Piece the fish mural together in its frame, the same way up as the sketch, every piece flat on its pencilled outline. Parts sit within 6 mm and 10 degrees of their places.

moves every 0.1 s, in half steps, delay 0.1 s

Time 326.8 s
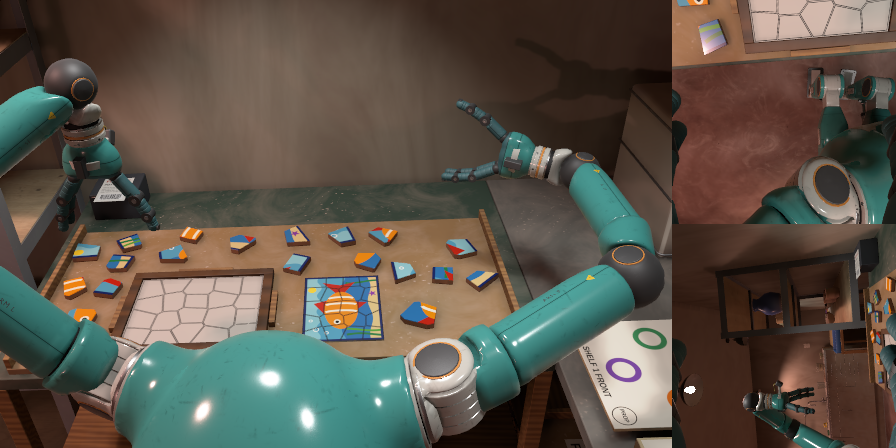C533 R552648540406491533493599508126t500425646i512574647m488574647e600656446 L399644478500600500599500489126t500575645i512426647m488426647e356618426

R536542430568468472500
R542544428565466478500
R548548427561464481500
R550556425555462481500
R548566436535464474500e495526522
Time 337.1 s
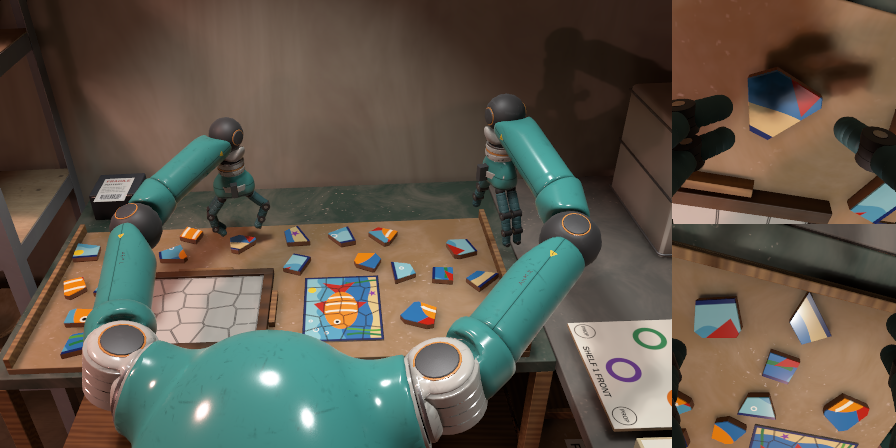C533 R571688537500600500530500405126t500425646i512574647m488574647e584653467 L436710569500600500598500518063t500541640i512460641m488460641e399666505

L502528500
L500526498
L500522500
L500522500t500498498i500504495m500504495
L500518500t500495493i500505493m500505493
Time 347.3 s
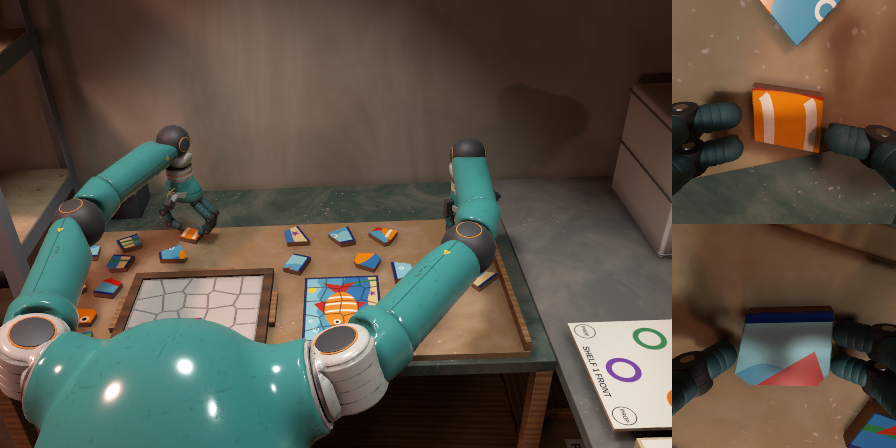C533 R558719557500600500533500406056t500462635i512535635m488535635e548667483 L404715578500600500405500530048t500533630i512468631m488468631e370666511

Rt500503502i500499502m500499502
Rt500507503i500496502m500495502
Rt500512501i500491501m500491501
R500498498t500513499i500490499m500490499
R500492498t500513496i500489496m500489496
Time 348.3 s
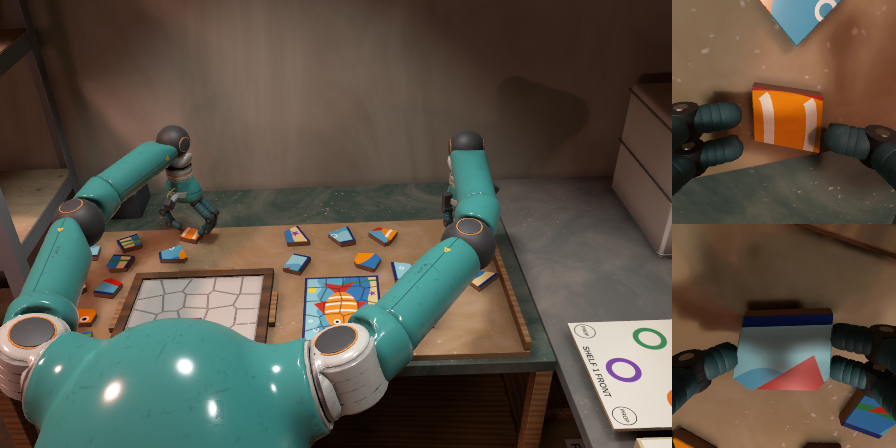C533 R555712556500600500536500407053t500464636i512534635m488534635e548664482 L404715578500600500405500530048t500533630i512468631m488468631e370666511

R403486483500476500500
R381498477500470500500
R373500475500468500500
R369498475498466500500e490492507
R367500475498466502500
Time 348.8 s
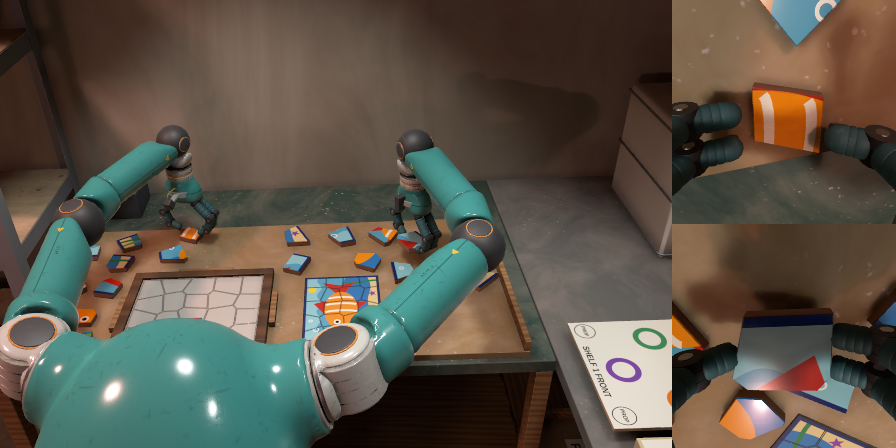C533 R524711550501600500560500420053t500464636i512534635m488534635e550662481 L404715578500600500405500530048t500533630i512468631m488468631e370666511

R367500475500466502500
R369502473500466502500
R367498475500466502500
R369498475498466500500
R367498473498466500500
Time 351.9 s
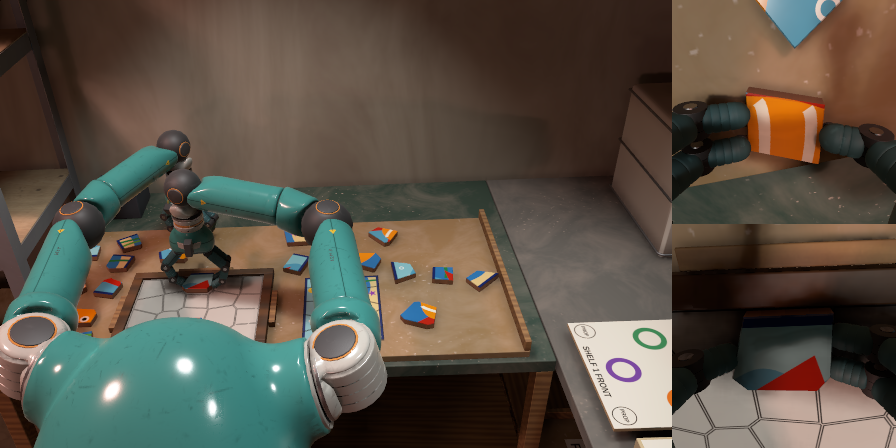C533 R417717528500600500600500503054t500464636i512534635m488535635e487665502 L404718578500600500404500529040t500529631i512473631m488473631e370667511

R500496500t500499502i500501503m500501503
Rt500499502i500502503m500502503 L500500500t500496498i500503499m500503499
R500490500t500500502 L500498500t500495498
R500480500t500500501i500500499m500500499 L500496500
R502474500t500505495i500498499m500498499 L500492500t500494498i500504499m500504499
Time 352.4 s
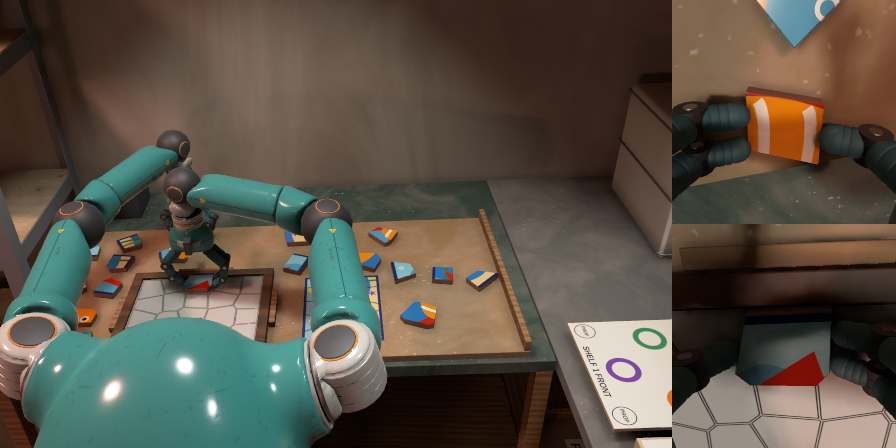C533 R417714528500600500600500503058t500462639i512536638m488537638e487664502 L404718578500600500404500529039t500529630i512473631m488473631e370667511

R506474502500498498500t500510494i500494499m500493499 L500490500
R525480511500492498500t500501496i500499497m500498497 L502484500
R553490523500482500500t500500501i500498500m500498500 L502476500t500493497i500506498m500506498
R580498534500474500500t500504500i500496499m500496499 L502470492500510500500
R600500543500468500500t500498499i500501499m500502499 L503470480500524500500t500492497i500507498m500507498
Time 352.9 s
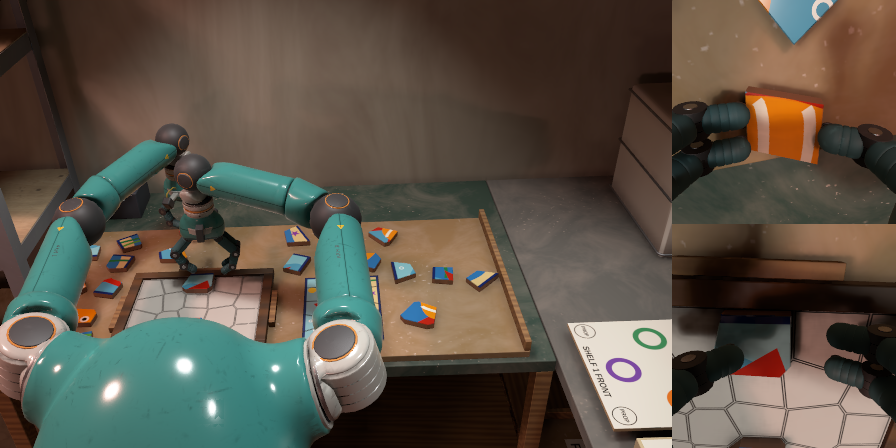C533 R428710533500600500599500515048t500468634i512532636m488532636e495662502 L404713578500600500405500532039t500529630i512473631m488472631e370664511

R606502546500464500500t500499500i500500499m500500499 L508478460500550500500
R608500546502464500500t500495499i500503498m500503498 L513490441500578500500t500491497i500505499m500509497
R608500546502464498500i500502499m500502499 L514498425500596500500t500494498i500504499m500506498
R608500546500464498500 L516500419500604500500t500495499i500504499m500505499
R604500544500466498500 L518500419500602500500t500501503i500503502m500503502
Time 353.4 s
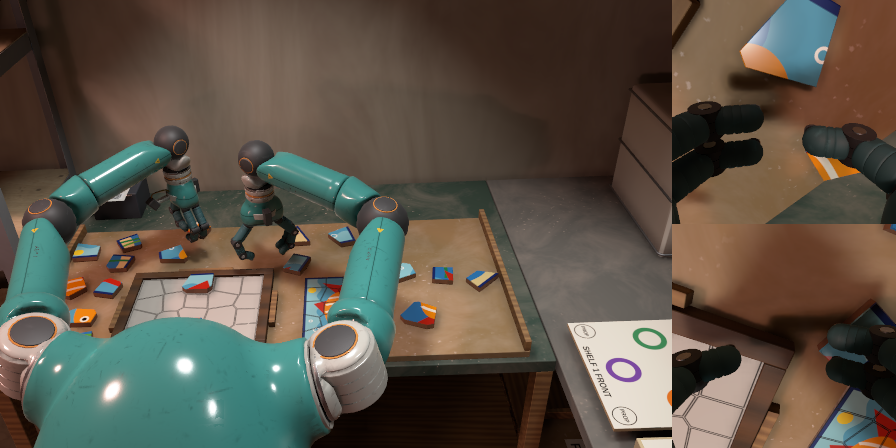C533 R457710546500600500588500548053t500465633i512534634m488534634e515663500 L408710561500600501452499588019t500518626i512482628m488482628e355664508

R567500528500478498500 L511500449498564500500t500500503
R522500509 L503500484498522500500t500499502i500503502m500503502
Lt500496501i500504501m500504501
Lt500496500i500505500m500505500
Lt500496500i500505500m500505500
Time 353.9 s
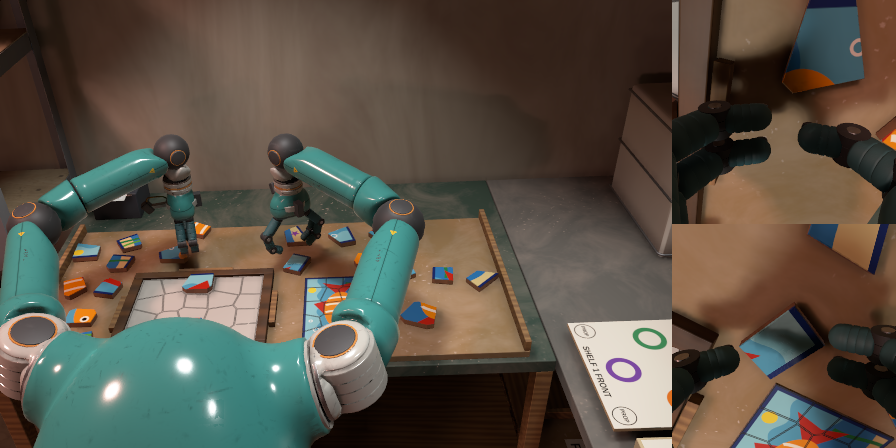C533 R466710549500600500583500556053t500464633i512534634m488534634e519664499 L409710554500600500479500598012t500515629i512486631m488486631e351664507

R500500500 L500500500500500500500t500503500i500497500m500496500
Lt500512500i500486500m500487500
L500498500t500519500i500480500m500480500
hold
L500498500t500508500m500491500
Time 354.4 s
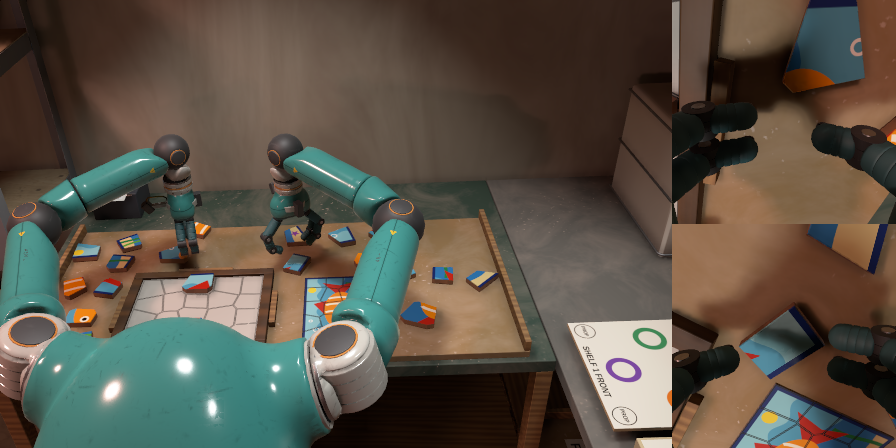C533 R466710549501600500583500556053t500464633i512534634m488534634e519664499 L409710554500600500480500598042t500530630i512471631m488471631e351664507

L500498500
hold
hold
R508500502500498500500 L508500500500508500500t500498500i500502500m500502500
R518500507500494500500 L520500497500520500500i500502499m500502499
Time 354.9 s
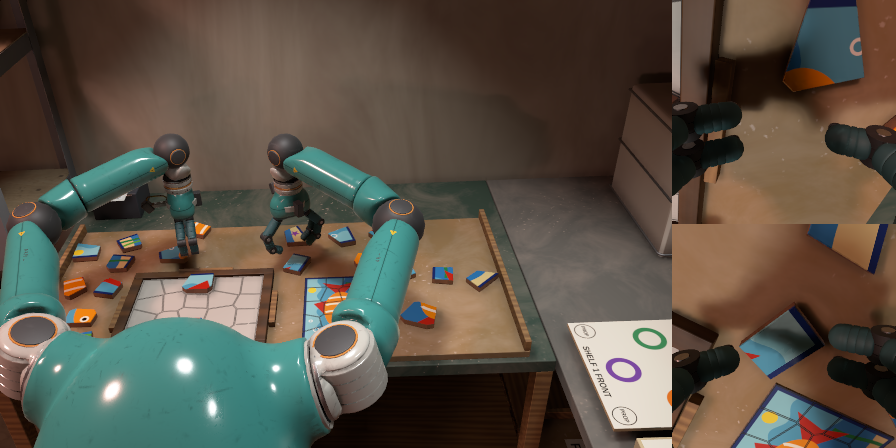C533 R466710550501600500583500556053t500464633i512534634m488534634e519664499 L409709554500600500482500598047t500533630i512468631m488468631e352664507

R539500516500488500500 L544500494500546500500i500502500m500501500
R559500525502480500500 L571500492500572500500t500495499i500504499m500504499
R574500532502476500500 L589500489500590500500t500499500i500501500m500500501
R580500534500474500500 L595500487500598498500t500501500i500499500
R582500535500472500500 L597500487500602498500m500499500
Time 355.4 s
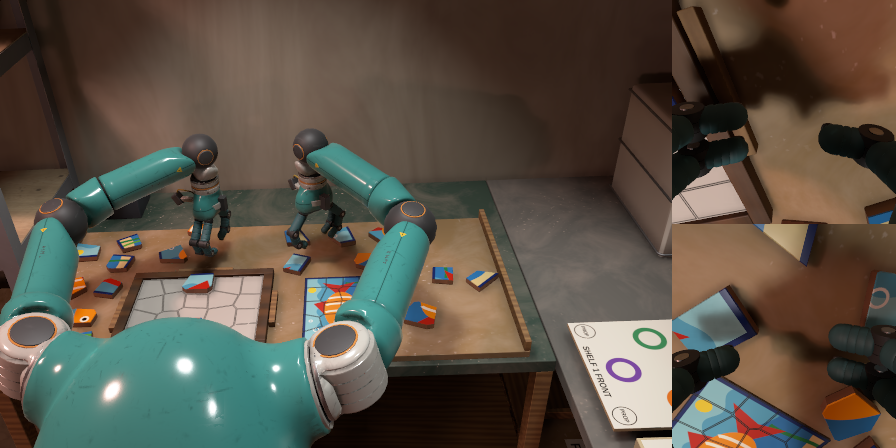C533 R483710557500600500571500571053t500464633i512534634m488534634e525664496 L429710552500600500549500587042t500530629i512471630m488470631e367665511

R582500535500472500500 L597500487502602498500
R582500535500472498500 L599500485502602498500
R582500535502472498500 L599500485500604498500
R582500535502472498500 L597500487500602500500
R578502532500474498500 L591504489502596498500
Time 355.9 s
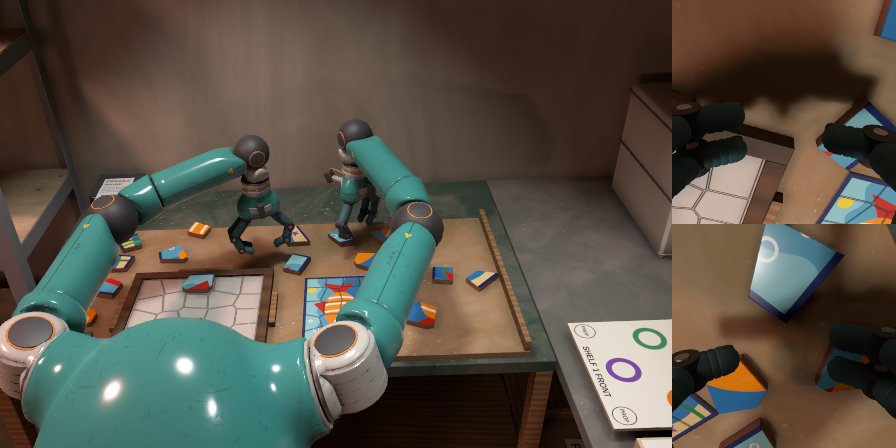C533 R506710567500600500550500587053t500464633i512534634m488534634e527663496 L456709548500600499600500508044t500531629i512470630m488470630e392664510

R563512525500478498500 L575514490502580498500
R545518518502484498500 L552522493502558498500
R523522511 L528524496500532500500
R508518504500498500500 L510522499500512500500
R500510500 L500514500
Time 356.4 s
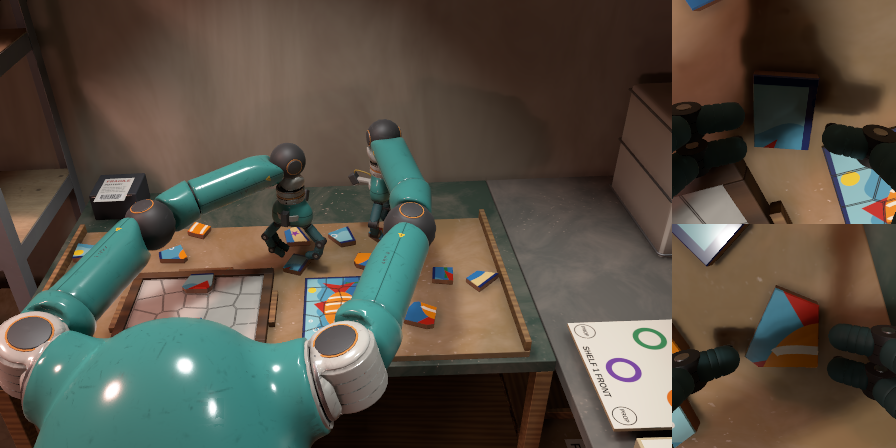C533 R516714571500600500539500592053t500464633i512534634m488534634e524665497 L469715546499600500593500463044t500531629i512470630m488470630e405666507

R500504500
hold
hold
L500508500
L502514498
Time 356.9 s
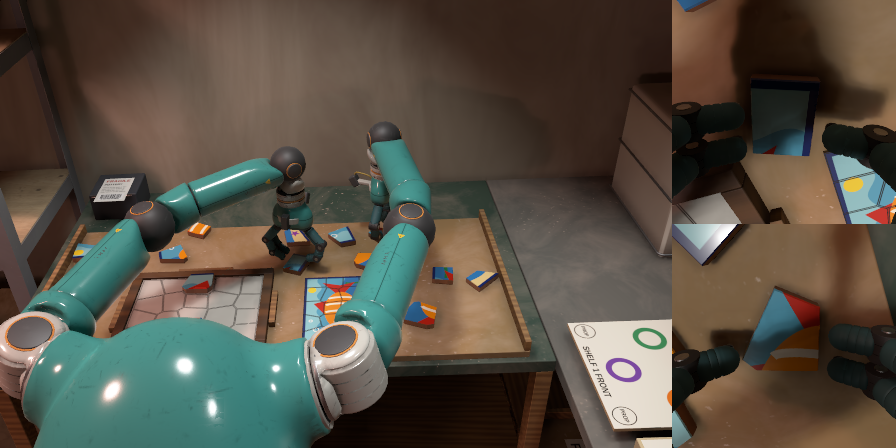C533 R516715571500600500539500592053t500464633i512534634m488534634e524665497 L468716546500600500593500463044t500531629i512470630m488470630e404666508

L502514498
L500512500
hold
hold
Lt500494500i500504500m500504500
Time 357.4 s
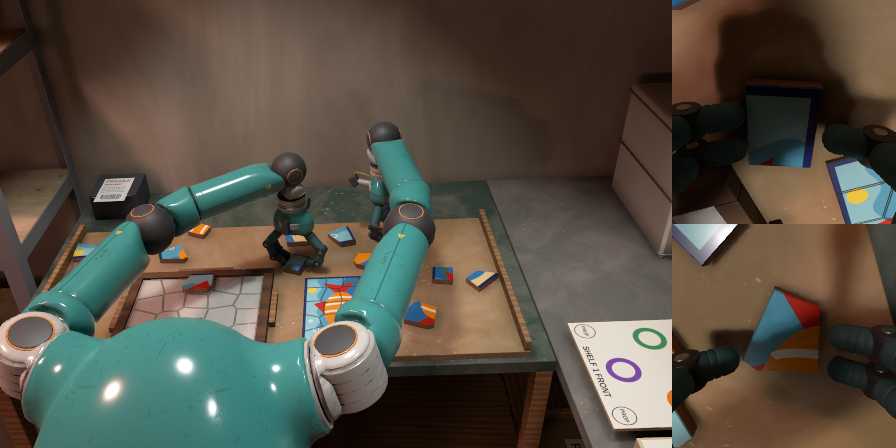C533 R516715571500600500539500592053t500464633i512534634m488534634e524665497 L468718546500600500593500463044t500531629i512470630m488470630e404668508

Li500505500m500505500
Lt500494500
Li500505500m500505500
Lt500500499i500501499m500501499
Lt500496497i500504498m500504498
Lt500492495i500507497m500507497
Lt500491496
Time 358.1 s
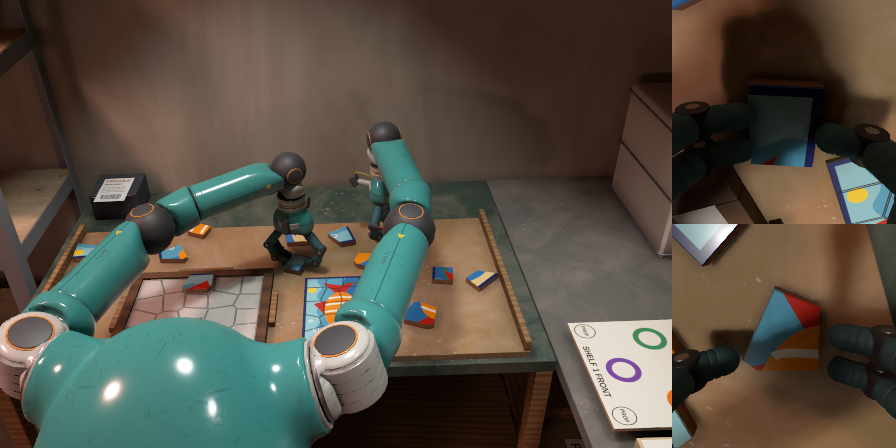C533 R516715571500600500539500592053t500464633i512534634m488534634e524665497 L468718546500600500593500463036t500527629i512474630m488474630e404668508

Lt500489496i500508498m500509498
hold
L500498500m500509497
L500498500t500489495i500509497
L500496500
L500492500
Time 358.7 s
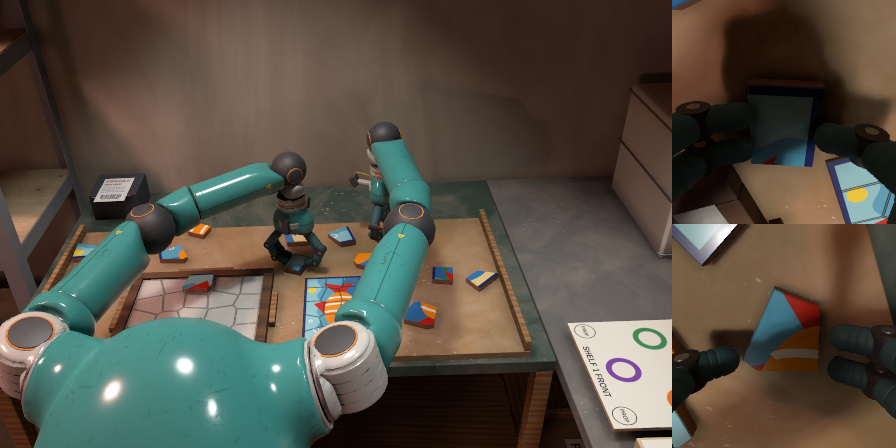C533 R516715571500600500539500592053t500464633i512534634m488534634e524665497 L468718546500600500593500463035t500527630i512474631m488474631e404667508

L500488500
L500480500
L498472498500498500500
L488468491500494500500
L477472481500488500500
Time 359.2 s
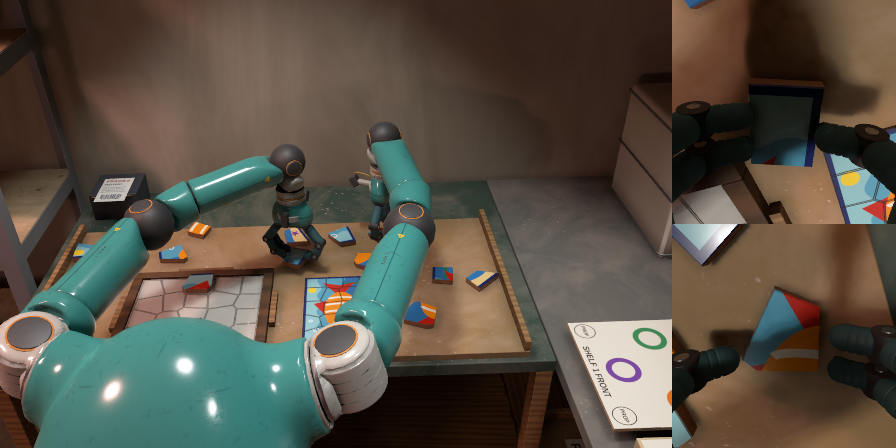C533 R516715571500600500539500592053t500464633i512534634m488534634e524665497 L467712545500600500594500465035t500527630i512474631m488474631e403664508

L456482466500480500500
L437494450500470500500
L427500444498466500500
L427500444498466500500
R500500500 L440500453498472502500
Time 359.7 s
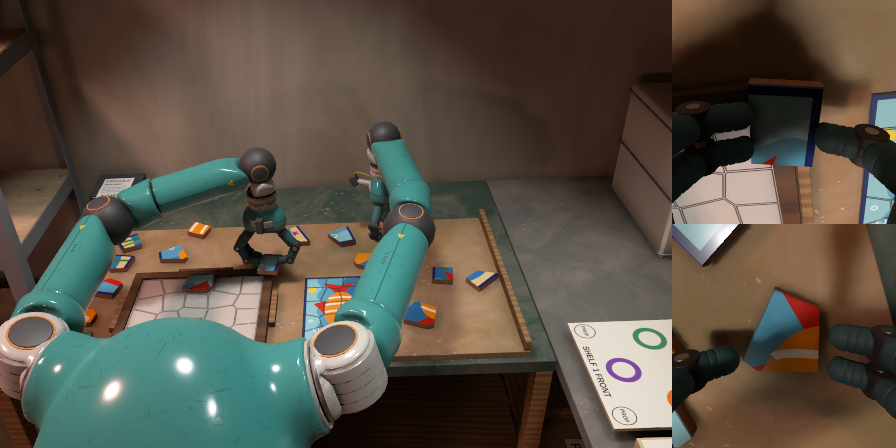C533 R516715571500600500539500592053t500464633i512534634m488534634e524665497 L451710532501600501600500491035t500527630i512474631m488474631e379665512

L458500466498480502500
L477500481498488500500
hold
hold
hold
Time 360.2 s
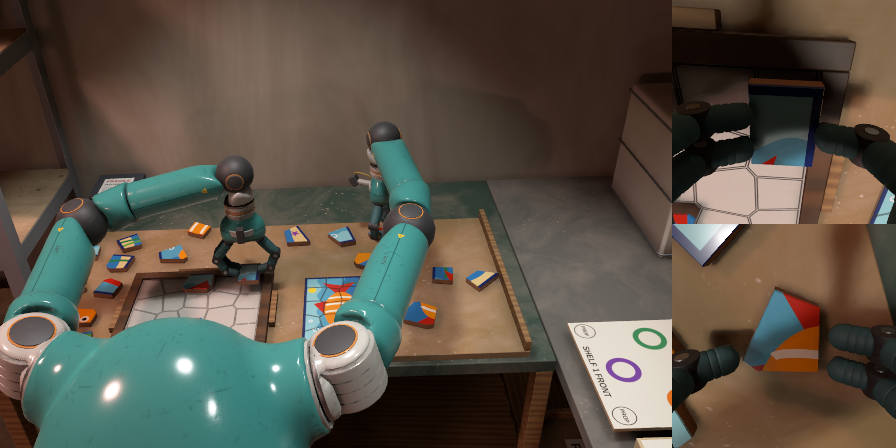C533 R516715571500600500539500592053t500464633i512534634m488534634e524665497 L445710528500600500600500501035t500527630i512474631m488474631e372666512

R500510500500498500500 L502504498
R498522500 L502510498
R498526500 L502514500
R500522500t500505497i500496497m500496497 L500516500
R500516500t500506497i500495497m500495497 L500516500
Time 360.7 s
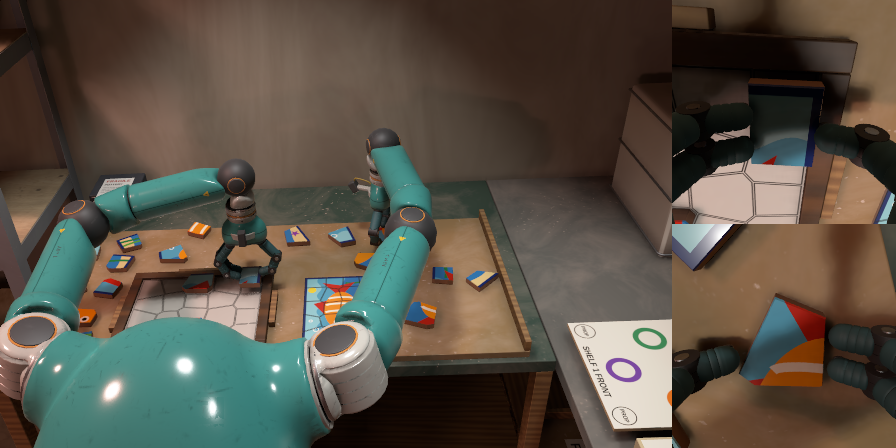C533 R516720571500600500538500592051t500465632i512533633m488534633e525668497 L445713527500600500600500501035t500527630i512474631m488474631e372667512

L500516500
R500502500t500498501i500501500m500501500 L500512500
Rt500501501i500498500m500498500 L500506500t500492496i500507498m500507498
Rt500507499i500495499m500494499 Lt500497499i500502499m500502499
Rt500510498i500492498m500492498 Lt500501500i500499500m500499500
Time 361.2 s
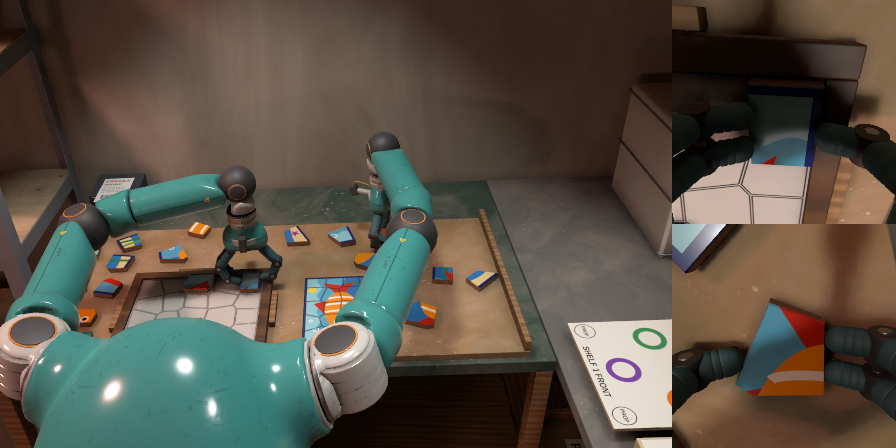C533 R516721571500600500538500592045t500469631i512530631m488531632e525668497 L445715527500600500600500501035t500527630i512474631m488474631e372669512

Lt500502500i500498500m500498500
Rt500512494i500489496m500488495 Lt500503500i500497500m500497500
Li500498500m500498500
Rt500512494i500491497m500488496 Lt500501500
R500494500i500493498m500489497
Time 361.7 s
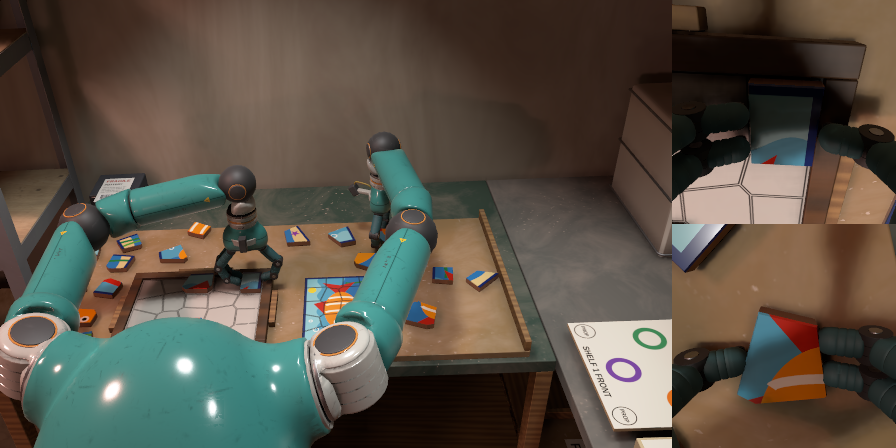C533 R516721571500600500538500592040t500470631i512526630m488529630e525668497 L445715527500600500600500501040t500530630i512472631m488472631e372668512

R500486500 L498496500
R500478500 L498490500
R498470498500502500500 L500484500t500503500i500496500m500496500
R484466491500512500500 L496484502500498500500t500506503i500494503m500494503
R469466482500526500500 L488488503500494500500
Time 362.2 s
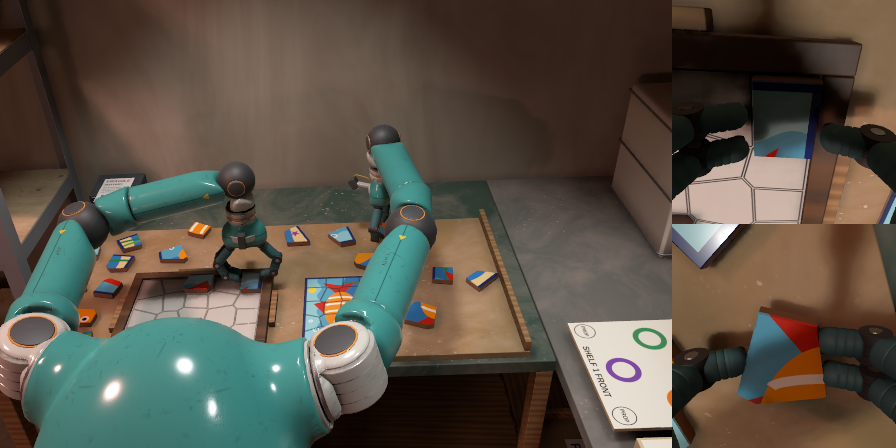C533 R515714570500600500542500591040t500470630i512526630m488529630e525665497 L445712528500600500600500502046t500532631i512469631m488469631e372667512

R446478467500546500500 L461494514500482500500
R424492454500562502500 L435498524500470500500
R413498445500572502500 L412500531500458500500
R409498443498578502500 L398500537500450502500
R407500441498580502500 L388500540500448502500
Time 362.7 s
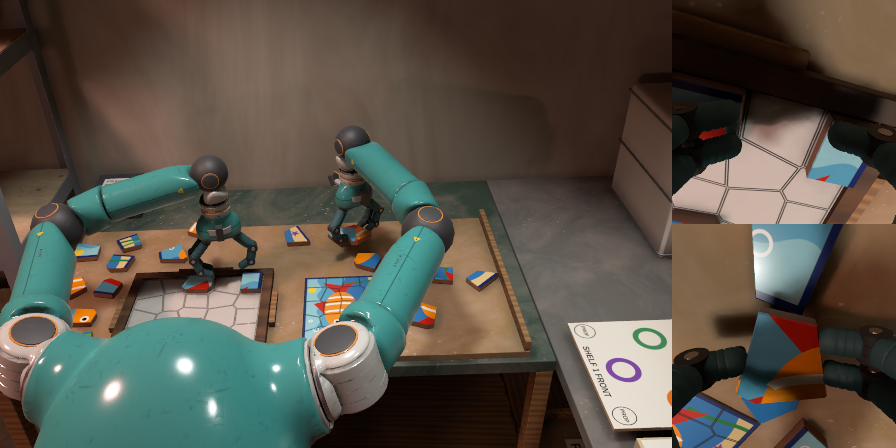C533 R495712557501600500585499553040t500470630i512526630m488529630e532665494 L426711535500600500594500533052t500536633i512466633m488466634e356667509

R407500441498580502500 L384500542500446500500e418488469
R403500439498584504500 L379500544500444500500
R399500438498586504500 L379500544500444500500
R399500438498586502500e465492516 L379500544500442502500
R399498438498586502500e461490516 L377500543500442502500
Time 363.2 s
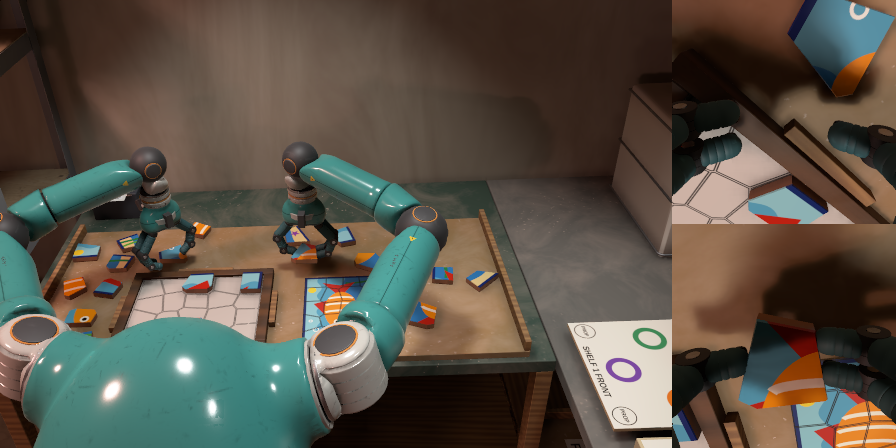C533 R468712540500600500597500477039t500471630i512525630m488529630e527664496 L393711547500600500564500577052t500536633i512466633m488466634e335665499

R399498438498588502500e453490517 L377500543500442500500
R399500436498588502500 L377500545500442500500
R401500437498586502500 L377500543500442502500
R401500439498586502500 L379500544500442502500
R413500445498576502500 L394504538500450502500
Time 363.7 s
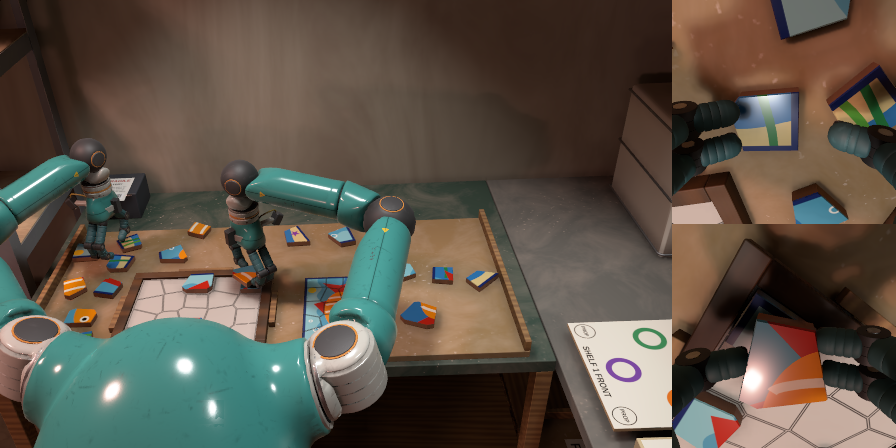C533 R440712523501600500549500413038t500471630i512525630m488529630e511662501 L359711559501600499513500599052t500536633i512466633m488466634e326664492

R434502458498558502500 L418508530502462502500
R459502474498538502500 L449512517502476502500
R483502489500518502500 L477512509
R496502498 L494510504500498500500
hold
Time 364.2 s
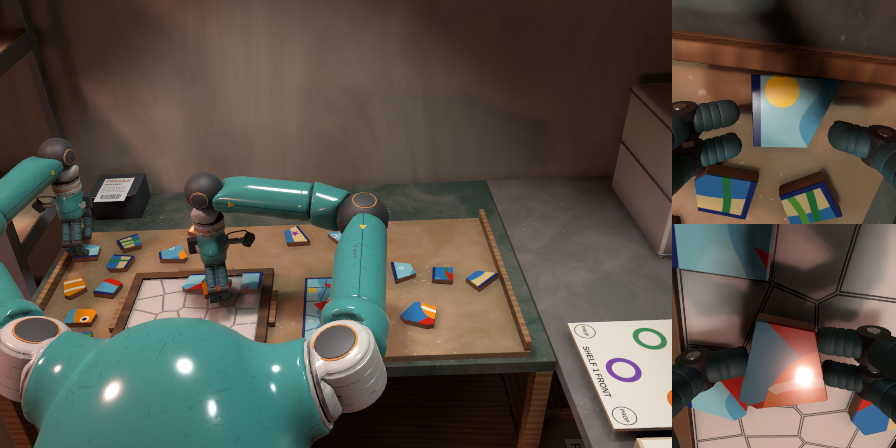C533 R430712516500600500520500402038t500471630i512525630m488529630e503662502 L346714564500600500493500600052t500536633i512466633m488466634e325666492

R500500500
hold
hold
R504502500498510500500 L502510502
R508504500498520500500 L502518504
R510506501500524500500 L500520504
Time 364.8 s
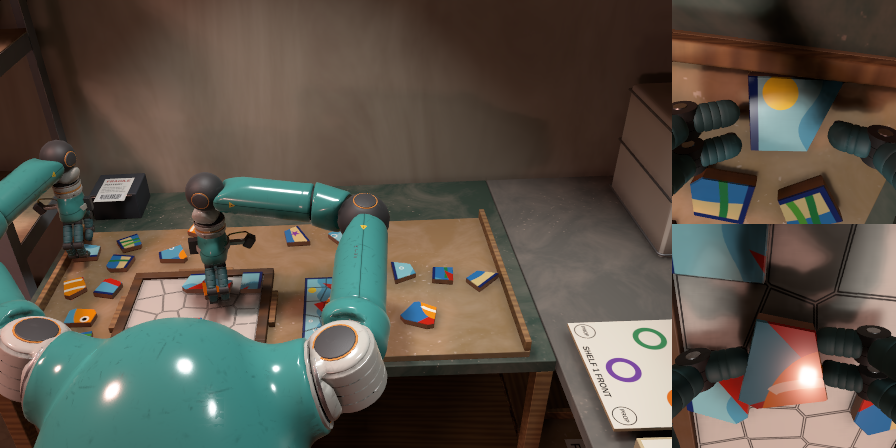C533 R431713516500600500513500401038t500471630i512525630m488529630e504662502 L346716564500600500493500600052t500536633i512466633m488466634e325666492

R508508500500522500500 L500514502t500495497i500504497m500504497
R504514500500514500500 L500508500t500494497i500505497
R500518500 Lm500504498
R500518500 Li500503499m500503499
R500514500 Lt500503502i500501500m500501500
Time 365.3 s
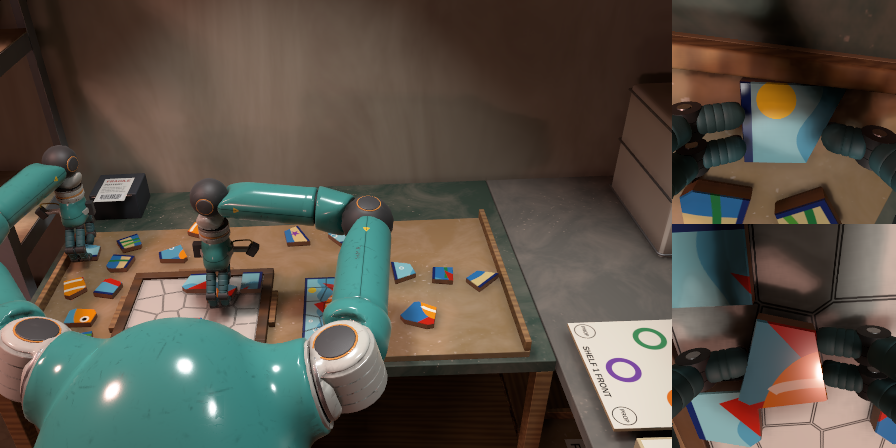C533 R432717516500600500502500400038t500471630i512525630m488529630e505664502 L346718564500600500493500600044t500531630i512470631m488470631e325667492

R500510500 Lt500499501i500504499m500503499
R500506500t500509496i500496499m500492498 Lt500494499i500506498m500506498
Rt500503499i500499500m500497500 Lt500497499i500503499m500503499
Rt500499500i500501500m500501500 Lt500497497i500504499m500503499
Rt500498500i500502500m500502500 Lt500496497
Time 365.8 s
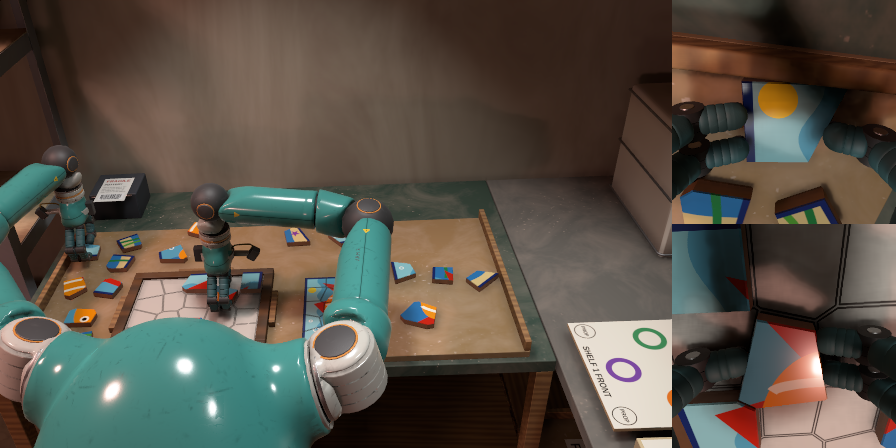C533 R432718516500600500502500400040t500471630i512526630m488529631e506665502 L346718564500600500493500600044t500532631i512471631m488472630e325667492

Rt500497500i500503500m500503501 Lt500495497m500504499
Rt500496501i500504500m500504503 Li500505499
Rt500496501i500506501m500504503 Lt500494498
Rt500498501i500505502m500501500 Li500506498m500505498
Lt500493497
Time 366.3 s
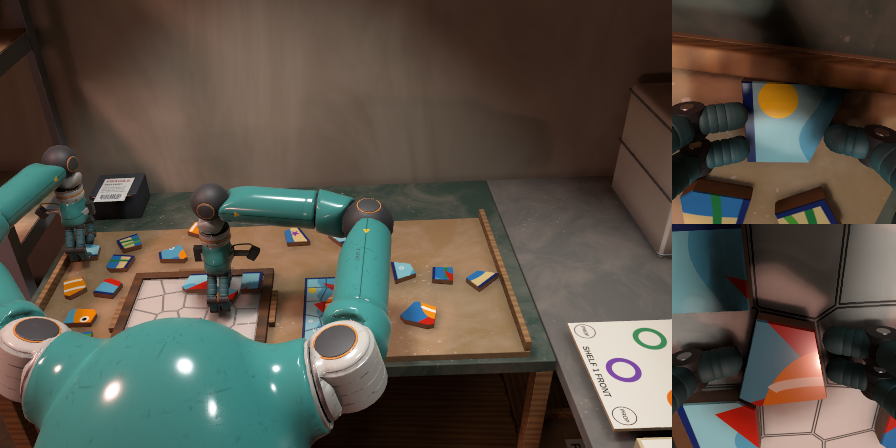C533 R432718516500600500502500400050t500466631i512532631m488533633e506665502 L346718564500600500493500600044t500533630i512471631m488472630e325667492

R500500500
R500496500 L500498500t500492497i500507498m500506498
R500484500 L500496500
R500472500t500498502i500504505m500504505 L500494500t500490497i500508498m500507498
R504462498t500494508i500505508m500505508 L500492500
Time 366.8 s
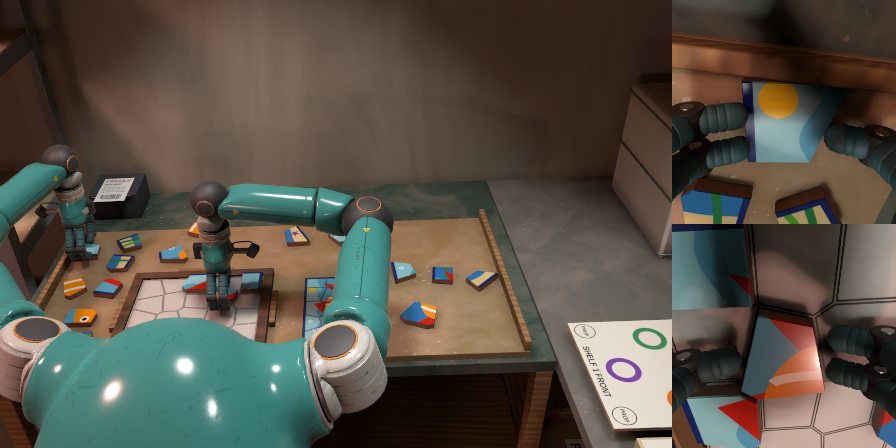C533 R432715516500600500502500400052t500465632i512534634m488534633e505663502 L346718564500600500493500600044t500533631i512471631m488472630e325667492

R512462499500502500500t500495507i500505507m500505507 L500488500t500489496i500509497m500508497
R532476496500504500500 L500480500
R557490491500508500500 L502472500500502500500
R579500486500510500500 L514468495500514500500
R591500485500510500500 L533470488500534500500
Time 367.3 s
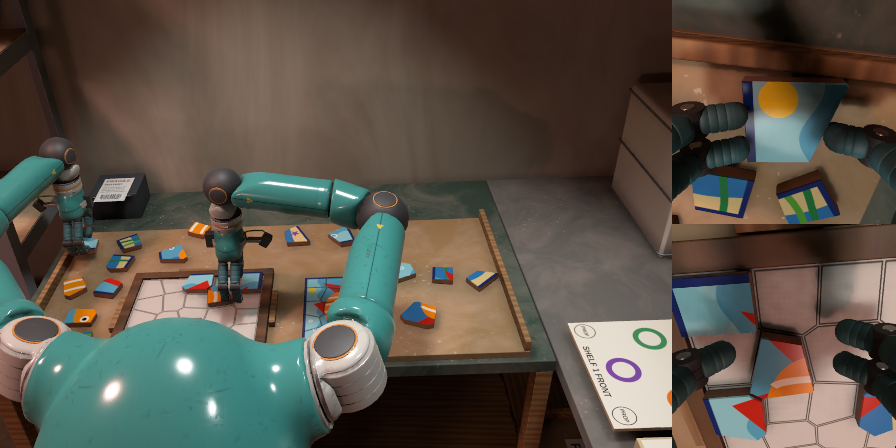C533 R444709514500600500497500400062t500460639i512539640m488539640e517660499 L347712564500600500497500600043t500532631i512471631m488472630e326665492

R595500485500510500500t500499500e590494465 L559480475500562500500
R597500485498512498500 L582492466500588500500e498492496
R597502485498512498500 L596500461500602500500
R595500485500512500500 L600500459500604500500
R597500485500512500500 L600502459500606500500
